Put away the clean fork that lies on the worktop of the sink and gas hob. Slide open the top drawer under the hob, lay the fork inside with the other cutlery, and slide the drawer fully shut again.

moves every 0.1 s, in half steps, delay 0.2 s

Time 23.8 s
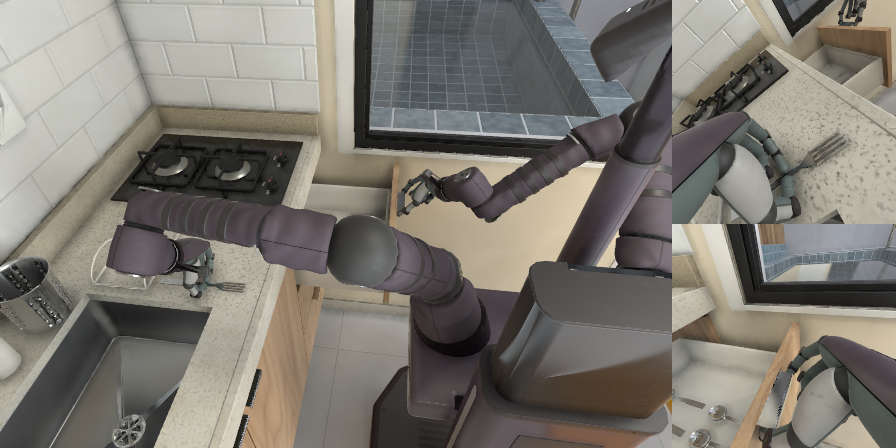C543 R542698475437577507513502599035t516507639i516576635m507538565r491536557l477536552e658616442 L426674386500600500485500401000t517470622i517450623m507465571r491466562l478466555e506602343

L502484499
L502468499m500499498r500499498l500499498
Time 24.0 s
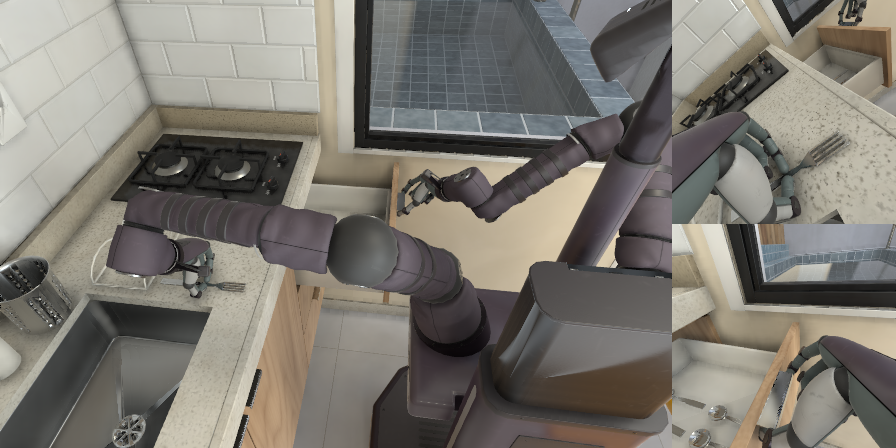C543 R542698475437577507513502599035t516507639i516576635m507538565r491536557l477536552e658616442 L426674386500600500485500401000t517470622i517450623m507465569r491466561l478466554e506602343

L503442500m500499498r500498498
L504422502
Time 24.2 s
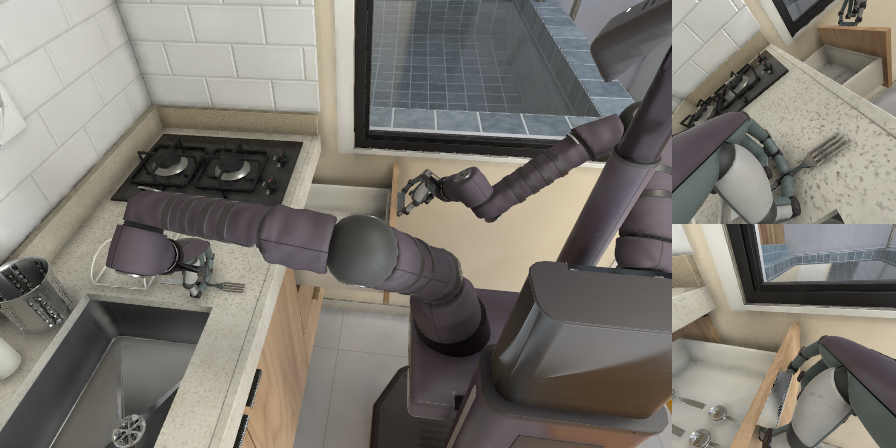C543 R542698475437577507513502599035t516507639i515576635m507538565r491536557l477536552e658616442 L426673386500600500485500401000t517470622i517450623m507464568r491465559l478465552e506602343

L508410506
L515414519
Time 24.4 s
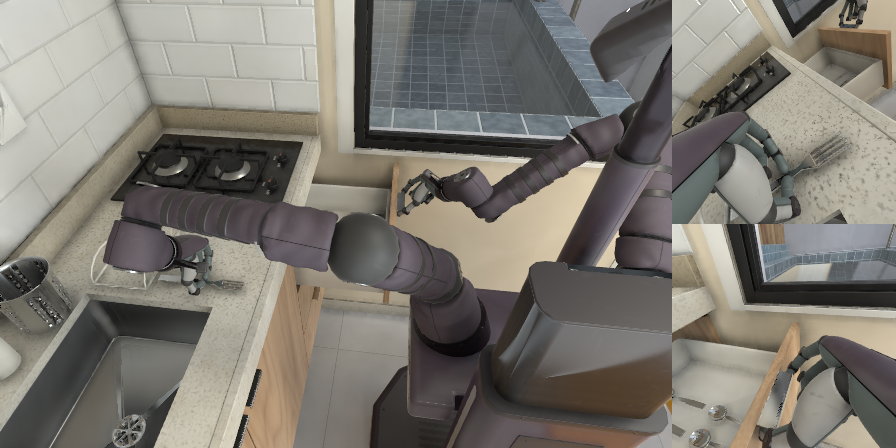C543 R542698475437577507513502599035t516507639i515576635m507538565r491536557l477536552e658616442 L426669386500600500485500401000t517470622i517450623m507464566r491464558l478465552e507600344

L534430545
L554452572
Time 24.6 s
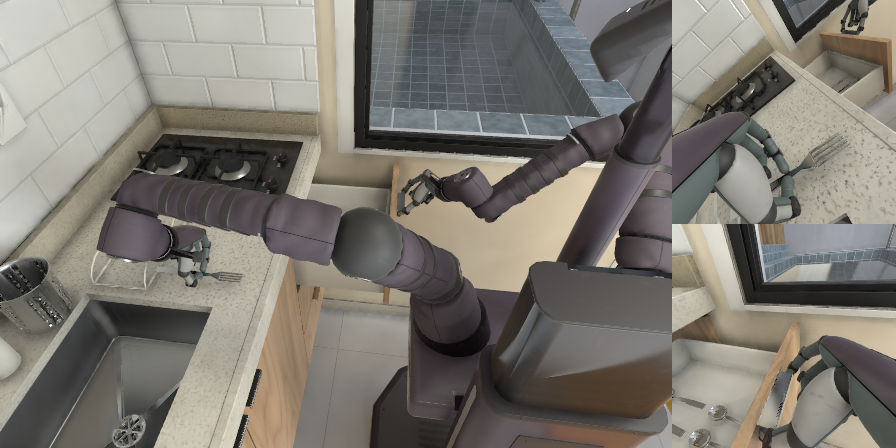C543 R542698475437577507513502599035t516507639i515576635m507538565r491536557l477536552e658616442 L426662386500600500485500401000t517470622i517450623m507463566r491463557l478465552e509599345

L571474597
L582488609
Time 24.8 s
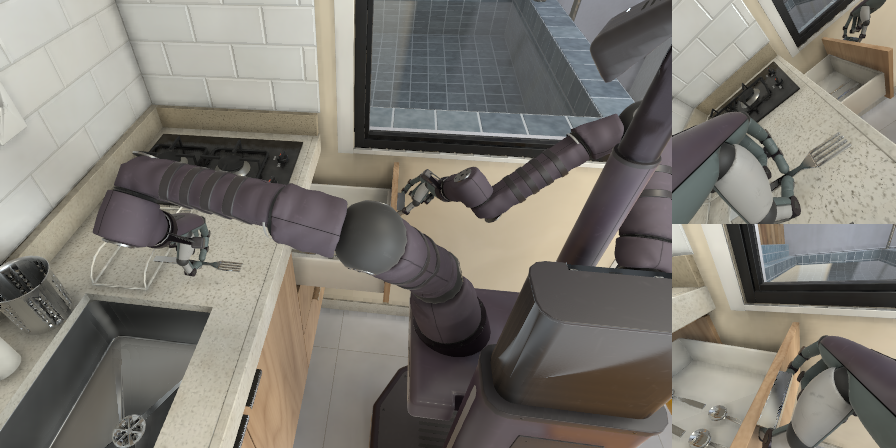C543 R542698475437577507513502599035t516507639i515576635m507538565r491536557l477536552e658616442 L429656390500600500485500401000t517470622i517450623m507463566r491463557l478465552e511596347

L585498616
L586500618
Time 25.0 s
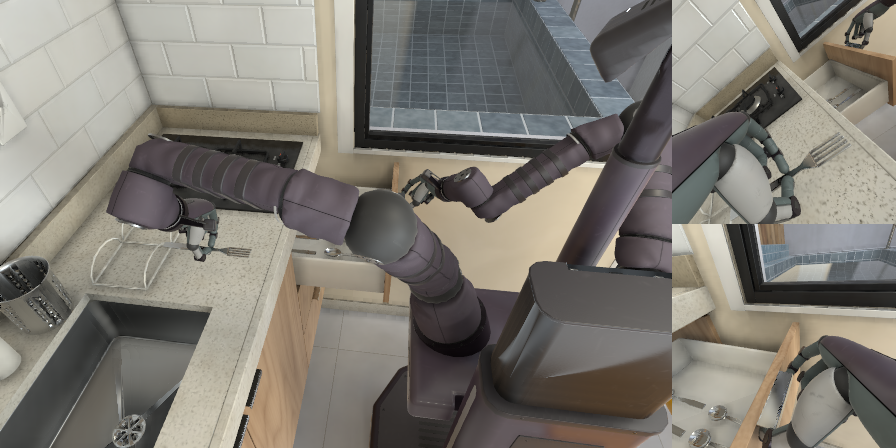C543 R542698475437577507513502599035t516507639i515576635m507538565r491536557l477536552e658616442 L434654397500600500485500401000t517470622i517450623m507463566r491463557l478465552e516593349

L586502618
L586500618
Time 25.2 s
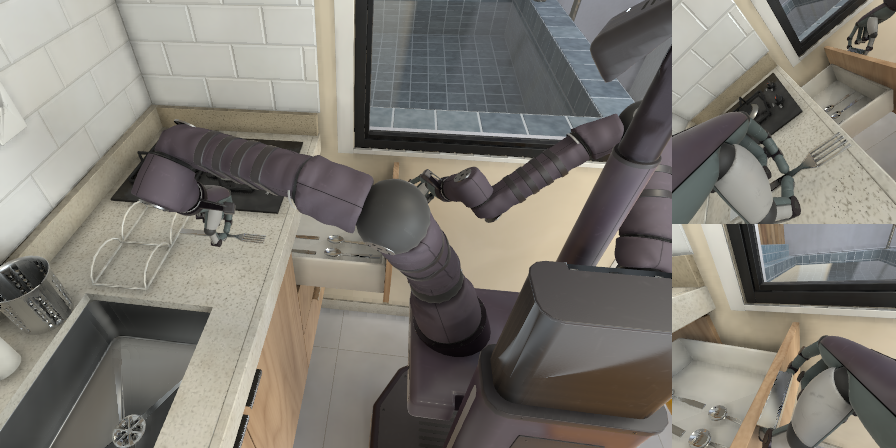C543 R542698475437577507513502599035t516507639i516576635m507538565r491536557l477536552e658616442 L441654407500600500485500401000t517470622i517450623m507463566r491463557l478465552e519591350

L586500618
L588500617
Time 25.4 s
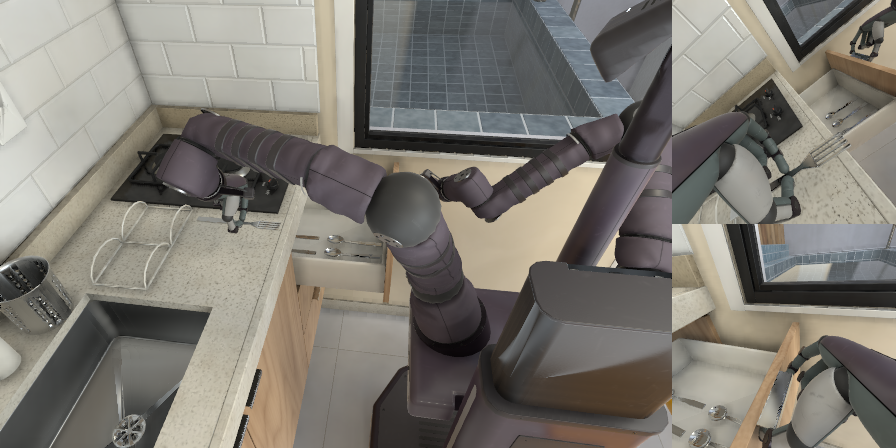C543 R542698475437577507513502599035t516507639i516576635m507538565r491536557l477536552e658616442 L449654419500600500485500401000t517470622i517450623m507463566r491463557l478465552e522590351

L588500617
L588500617
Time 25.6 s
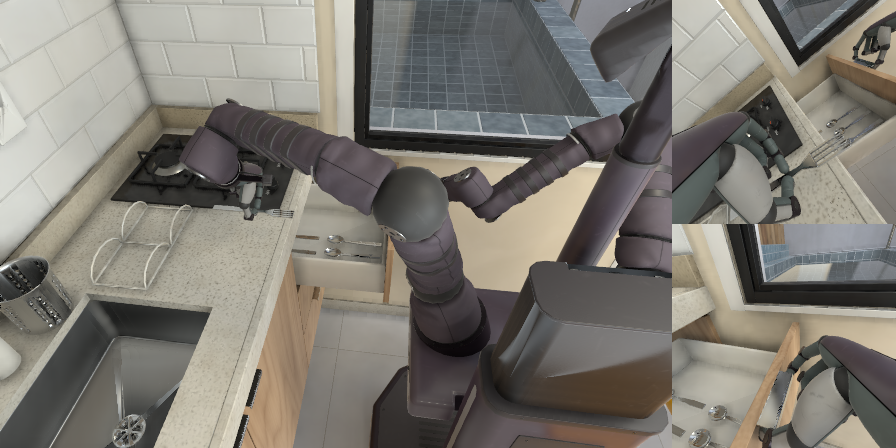C543 R542698475437577507513502599035t516507639i516576635m507538565r491536557l477536552e658616442 L456655429500600500485500401000t517470622i517450623m507463566r491463557l478465552e524589353

L586500618
L586500618
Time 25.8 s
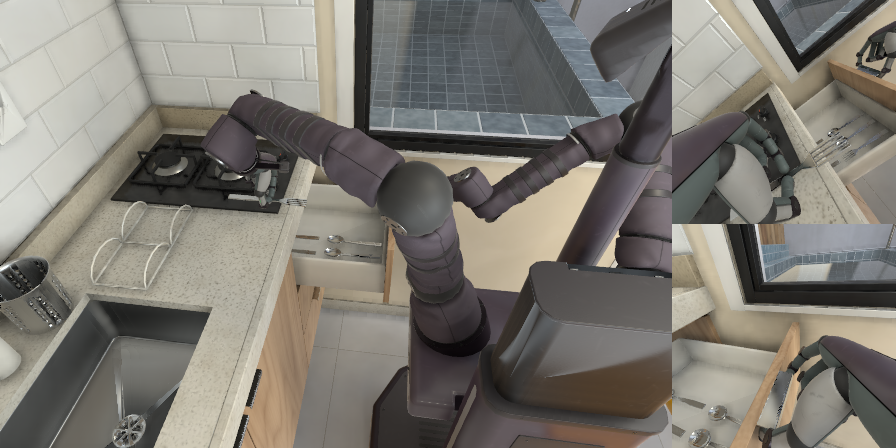C543 R542698475437577507513502599035t516507639i516576635m507538565r491536557l477536552e658616442 L463655438500600499485499401000t517470622i517450623m507463566r491463557l478465552e525588355

L585500616
L585500616
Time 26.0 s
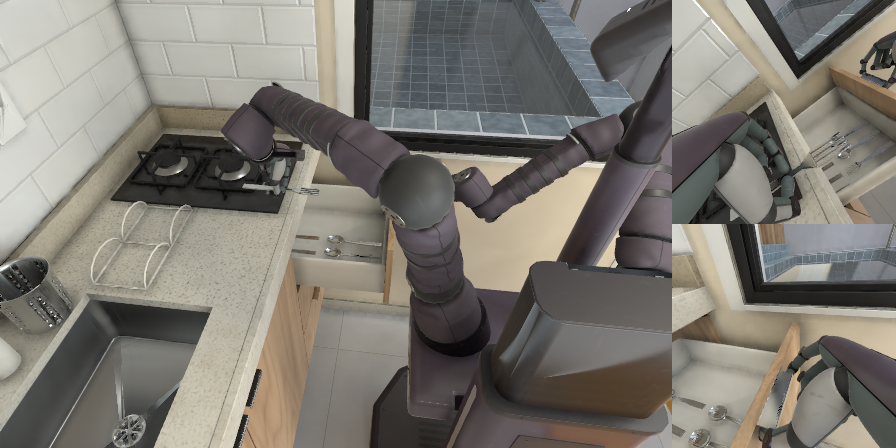C543 R542698475437577507513502599035t516507639i516576635m507538565r491536557l477536552e658616442 L470655448500600499485499401000t517470622i517450623m507463566r491463557l478465552e525587358

L587500615
L588500617501498502500
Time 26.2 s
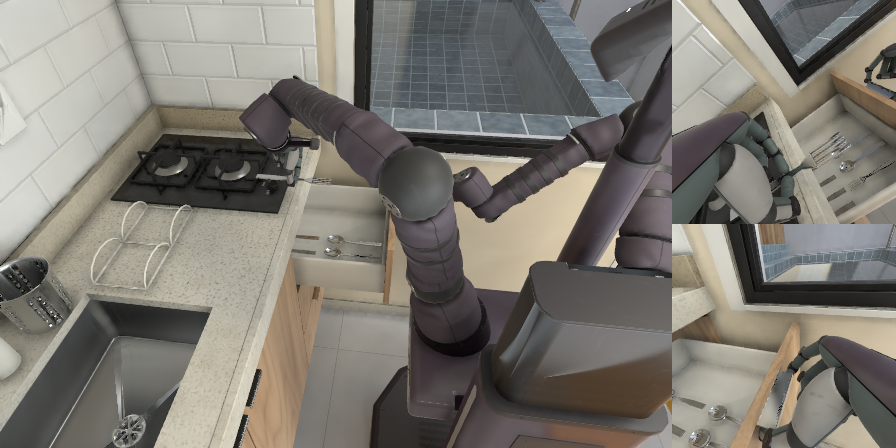C543 R542698475437577507513502599035t516507639i516576635m507538565r491536557l477536552e658616442 L475655455500600499485499401000t517470622i517450623m507463566r491463557l478465552e524586361

Ri501481496 L588500617
L588500617
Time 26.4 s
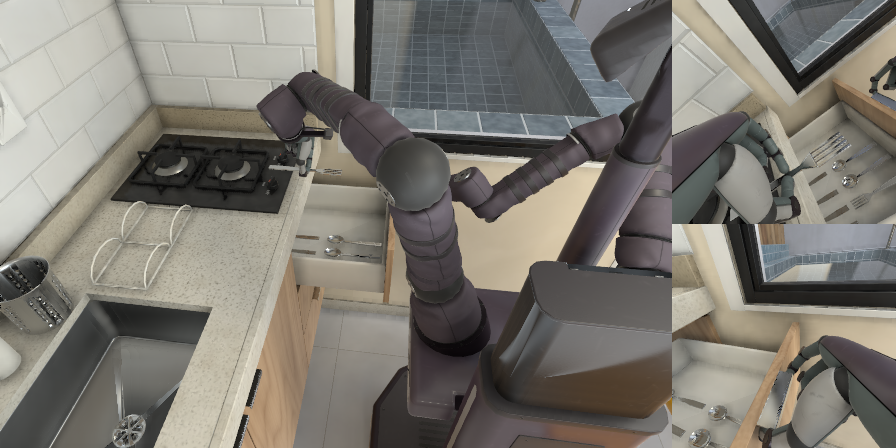C543 R542698475437577507513502599035t516507639i516576635m507538565r491536557l477536552e658616442 L483655467500600499485499401000t517470622i517450623m507463566r491463557l478465552e524585365

L586500618
L585504616
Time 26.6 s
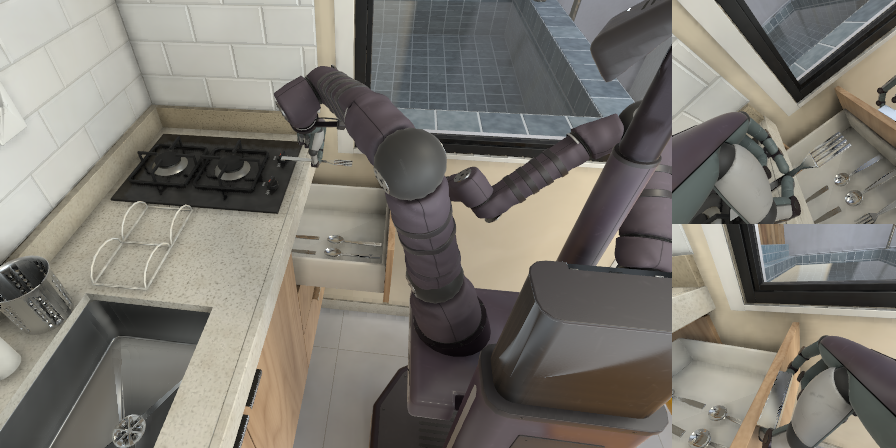C543 R542698475437577507513502599035t516507639i515576635m507538565r491536557l477536552e658616442 L490656476500600499486499401000t517470622i517450623m507463566r491463557l478465552e523584371

L583518613
L574538600
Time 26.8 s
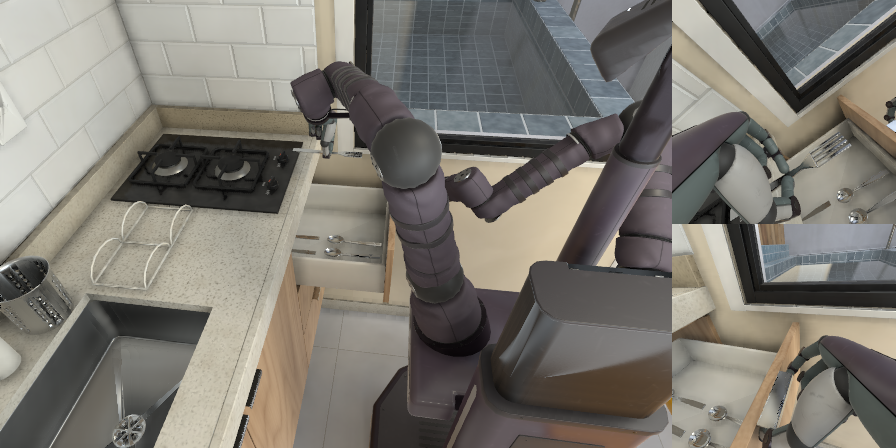C543 R542698475437577507513501599035t516507640i515576635m507538565r491536557l477536552e658616442 L496656486500600499486499401000t517470622i517450623m507463566r491463557l478465552e522583377

L555568571
L533584540
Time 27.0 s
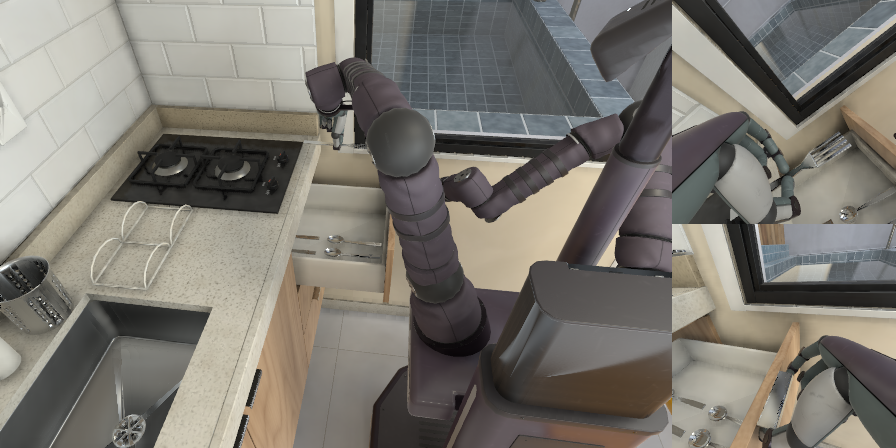C543 R542698475437577507513501599035t516506640i515576635m507538565r491536557l477536552e658616442 L503658495499600499486499401000t517470622i517450623m507463566r491463557l478465552e520583383

L515578516
L505556503
